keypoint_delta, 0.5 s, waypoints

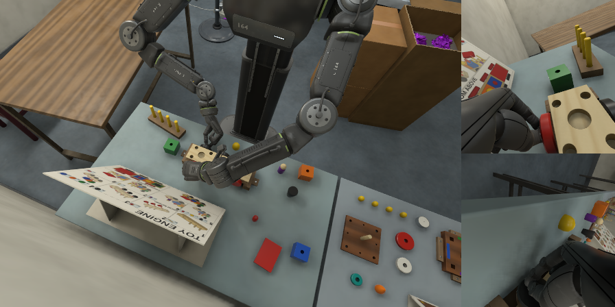R -44 772 426, -45 47 -76, 89 34 -32, 0, tips 16 40 100, 21 43 105, 6 38 53, -9 36 47, -18 35 43. L -81 765 332, 3 94 34, 99 1 -11, 0, tips 9 -40 103, 13 -48 106, 6 -37 54, -9 -35 48, -18 -35 43. Base. Camera 801, 5 89 46, 100 -6 0

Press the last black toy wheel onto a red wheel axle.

R502498504499496500499496499t497507499i496488495m500500501r500500500l501499501 L496502497508498501499498503t504489496i503517493m500500499r500500499l500499500 B500500500
